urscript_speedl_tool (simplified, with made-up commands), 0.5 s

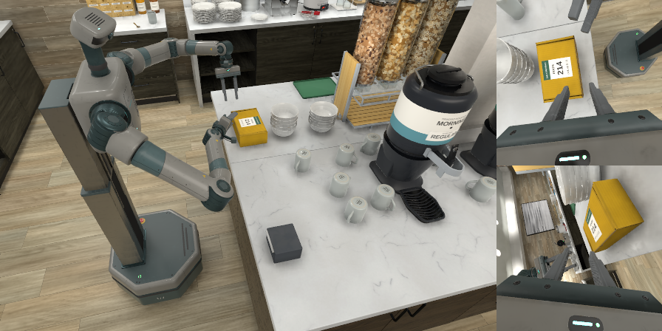R -81 931 1290, 32 24 92, -42 90 -9, 50. L -94 917 1465, 11 94 -31, -97 4 -23, 50. Base. Camera 1110, 0 70 71, 100 0 0

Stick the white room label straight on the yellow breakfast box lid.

halt
